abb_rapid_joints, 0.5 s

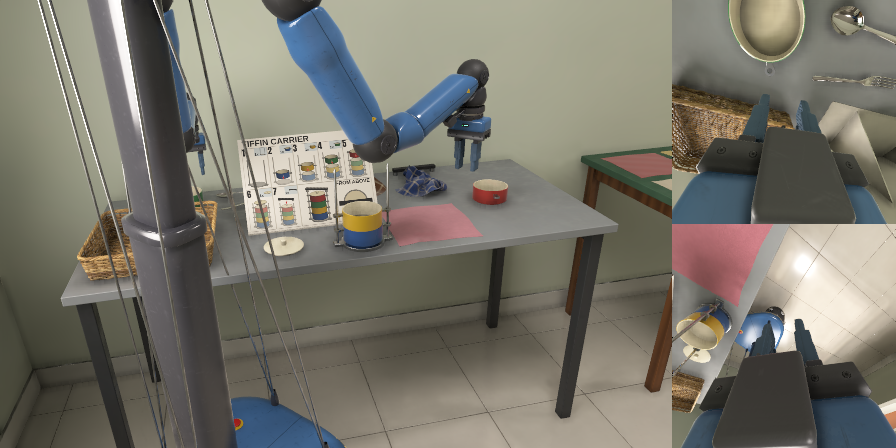R joints 17 25 90 0 -115 -19, 548 -355 267, 0 0 -100, 3 -100 0, 30. L joints 48 8 92 0 -101 6, 352 516 151, -1 -1 -100, 80 -60 0, 40. Torso joints 841. Base. Camera -688 -907 715, 71 57 -42, 61 -79 -4
T_ROB_R: MoveAbsJ [16.7,24.6,90.2,0.1,-114.9,-18.5], vmax, fine, tool0;
T_ROB_R: g_MoveTo 30.4;
T_ROB_L: MoveAbsJ [47.9,8.3,92.4,0.1,-101.4,5.5], vmax, fine, tool0;
T_ROB_L: g_MoveTo 40.4;
Set_torso [840.9];
Set_base [0.0,0.0,0.0];

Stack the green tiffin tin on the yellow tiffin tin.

T_ROB_R: MoveAbsJ [16.7,24.6,90.2,0.1,-114.9,-18.6], vmax, fine, tool0;
T_ROB_L: MoveAbsJ [47.4,23.9,61.3,-0.4,-85.2,13.5], vmax, fine, tool0;
Set_base [0.0,0.1,0.0];
